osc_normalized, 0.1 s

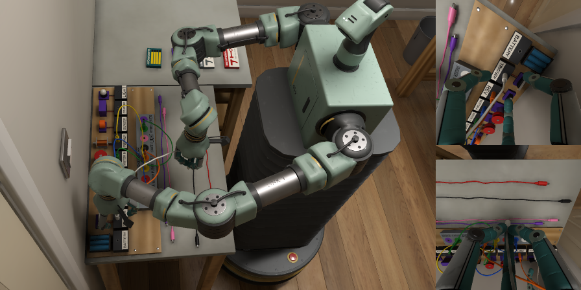R 410 88 150, 3 1 -100, 50 87 2, 1, tips 0 -12 147, 5 5 146, -5 5 146. L 630 219 94, 0 0 -100, 49 87 0, 64, tips 0 37 146, 36 -21 146, -35 -20 146. Base. Camera 534 718 1297, -16 -51 -85, -99 10 12

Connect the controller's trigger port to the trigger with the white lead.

[0.000, 0.000, 0.000, 0.000, 0.000, 0.000, 1.00, 0.000, 0.000, 0.000, 0.000, 0.000, 0.000, 0.000, 0.000, 0.000, 0.000, 0.006, 0.014, 0.000, 0.000, 0.000, 0.10, 0.000, 0.000, 0.000, 0.000, 0.000, 0.000, 0.000, 0.000, 0.000, 0.000, 0.000, 0.000]
